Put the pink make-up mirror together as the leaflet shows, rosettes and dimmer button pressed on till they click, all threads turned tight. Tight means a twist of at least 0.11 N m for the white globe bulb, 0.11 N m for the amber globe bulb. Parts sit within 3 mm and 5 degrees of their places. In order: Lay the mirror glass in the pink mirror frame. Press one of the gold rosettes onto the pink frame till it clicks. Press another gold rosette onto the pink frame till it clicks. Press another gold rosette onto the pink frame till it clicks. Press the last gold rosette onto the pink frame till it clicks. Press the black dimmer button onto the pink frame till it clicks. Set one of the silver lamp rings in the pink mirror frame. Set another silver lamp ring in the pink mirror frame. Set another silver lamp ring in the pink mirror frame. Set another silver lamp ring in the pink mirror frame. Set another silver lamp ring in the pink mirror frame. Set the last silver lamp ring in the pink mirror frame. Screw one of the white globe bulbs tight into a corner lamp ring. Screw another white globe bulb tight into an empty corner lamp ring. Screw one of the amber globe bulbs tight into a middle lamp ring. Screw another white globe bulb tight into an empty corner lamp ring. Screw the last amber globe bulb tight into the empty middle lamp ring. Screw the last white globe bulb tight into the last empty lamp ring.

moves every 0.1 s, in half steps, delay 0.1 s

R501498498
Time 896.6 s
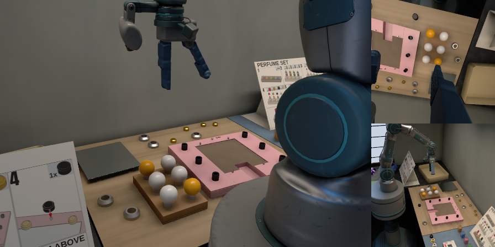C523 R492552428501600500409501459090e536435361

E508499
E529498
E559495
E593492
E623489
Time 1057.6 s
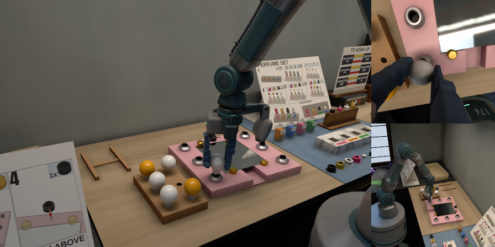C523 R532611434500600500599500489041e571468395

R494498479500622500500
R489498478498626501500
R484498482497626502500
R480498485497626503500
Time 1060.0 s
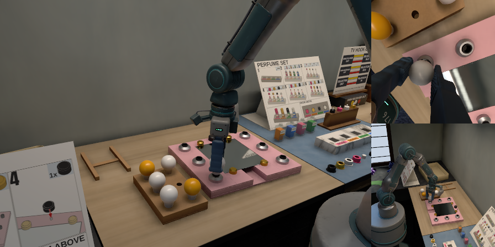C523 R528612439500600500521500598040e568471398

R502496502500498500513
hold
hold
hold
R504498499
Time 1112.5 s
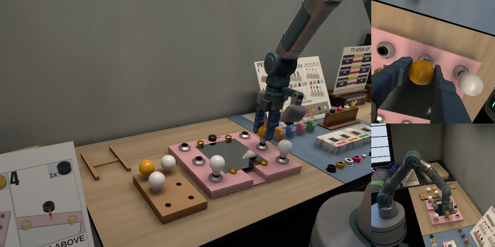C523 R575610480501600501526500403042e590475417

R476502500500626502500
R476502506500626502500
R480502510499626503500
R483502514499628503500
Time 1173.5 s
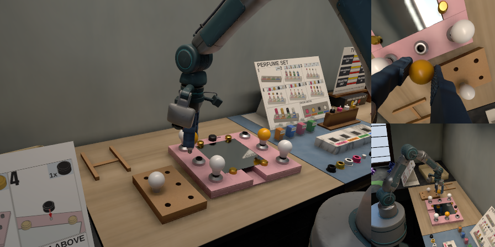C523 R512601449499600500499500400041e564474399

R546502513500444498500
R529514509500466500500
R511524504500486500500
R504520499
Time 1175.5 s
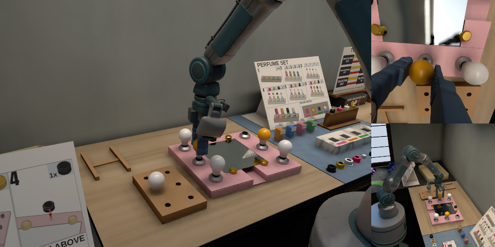C523 R516610451500600500504500400041e562477404

R480498505498626502500
R483498511499626502500
R486498515501626502500
R489498518501626501500
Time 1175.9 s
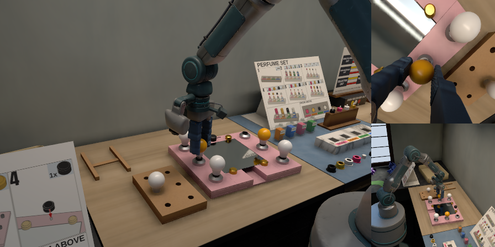C523 R512610453501600500425501434041e560479405

R493498520500626503500
R498498521502628501500
R502498523502626500500
R507498522502626500500
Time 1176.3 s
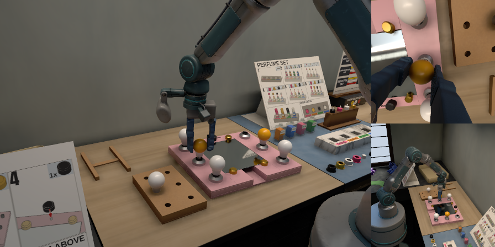C523 R511610458501600499402501518041e560481408

R512498519502626499500
R516498516502626499500
R519498512501626499500
R521498508501626498500
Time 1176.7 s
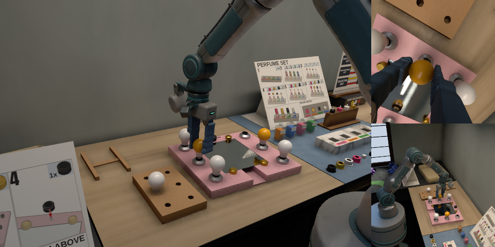C523 R514610461500600499452500588041e561481409

R523498503501626498500
R523498498500626498500
R522498493500620498512
R513498494499578498500
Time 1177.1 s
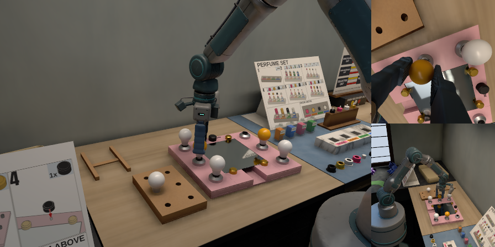C523 R518610462500600500538500592041e564479409

hold
R502498499500504500500
R500498500500492500500
R494496505500450500500
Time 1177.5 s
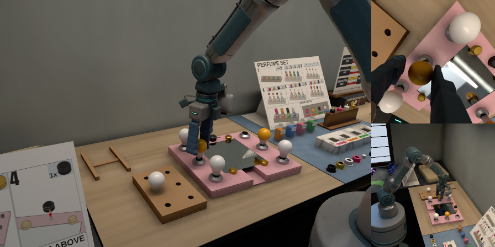C523 R519611461500600500559500581053e564479409

R485496510500404500500
R480498509500378500500
R477498501500374500500
R475498494500374502500
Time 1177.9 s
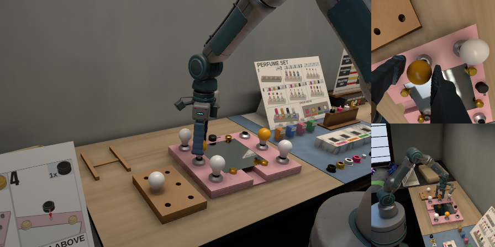C523 R515611463501600500485500599053e561481410

R475496488502374502500
R481496482501374503500
R486496478502374501500
R490498474500374500500
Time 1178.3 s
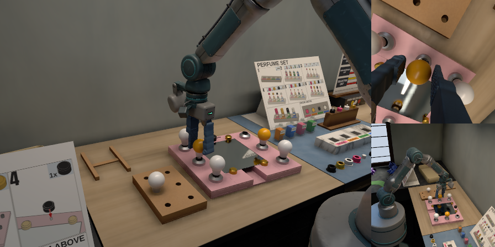C523 R511610460500600500414500550053e559481408

R495498473500374500500
R502498472500374500500
R508496471500374502500
R514498474500374502500
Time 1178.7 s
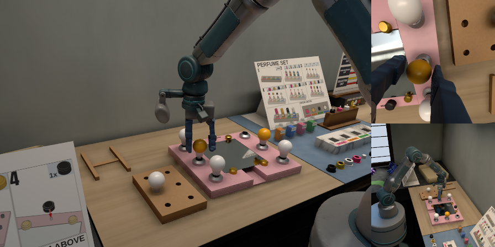C523 R510611454500600501407500464053e559479405

R519498477500374500500
R524498482498374499500
R526496487500374500500
R529498494500374500500
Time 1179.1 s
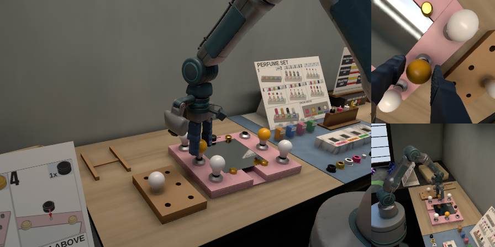C523 R513611451500600500459500409053e562477404

R529496499500374500500
R531498505500374500500
R527498510500374500500
R524498516500374500500
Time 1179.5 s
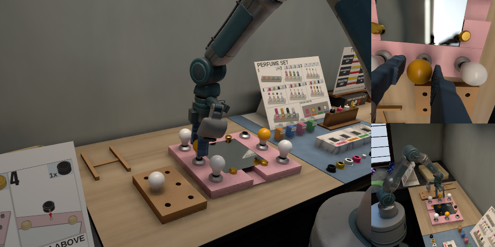C523 R520611452500600500555500417053e564476404

R518498519501372498500
R515498524503374500500
R510498524503378501500
R502496518500404500500
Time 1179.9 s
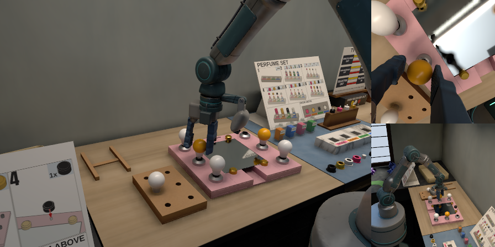C523 R522611456500600500598500480053e566476406

R495496513500434500480
R496498506500466500500
hold
hold
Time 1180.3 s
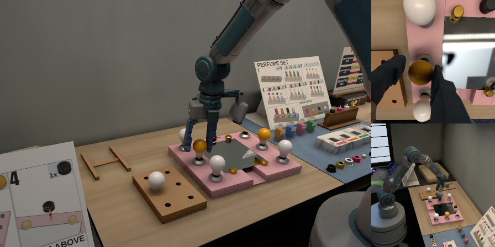C523 R521611458500600499598500522042e565478407

R502496498502502500500
hold
R503496497500508500500
R505496489500550500490
